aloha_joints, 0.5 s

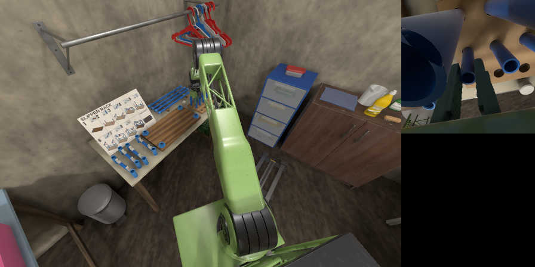R joints 8 64 72 -1 44 -41, 1044 -147 70, 0 -1 -100, 55 -84 0, 18. Torso joints 711. Base. Camera 14 169 890, 62 -22 -75, -33 -95 0
[0.147, 1.120, 1.251, -0.009, 0.772, -0.720, 0.18, 0.711, 0.000, 0.000, 0.000]

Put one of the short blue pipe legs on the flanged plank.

[0.129, 1.050, 1.325, -0.009, 0.770, -0.703, 0.00, 0.711, 0.000, 0.000, 0.000]
